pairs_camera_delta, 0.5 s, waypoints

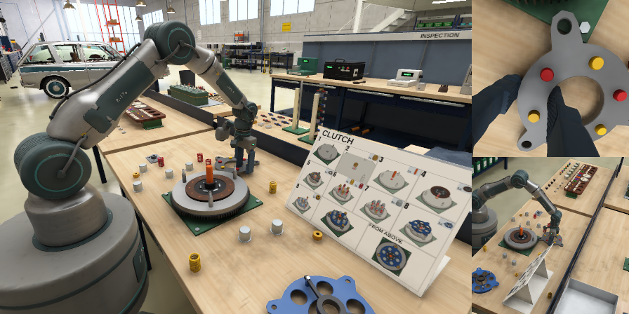R 18 43 1046, -6 90 43, -70 -35 63, 44. Base. Camera 494, -1 -91 -42

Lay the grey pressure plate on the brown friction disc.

position x=+1 y=-19 z=-9 rotation rx=+0.6 ry=-0.1 rz=+0.5 grip=-10 | base forward=+0 left=+0 turn_left=+0.0
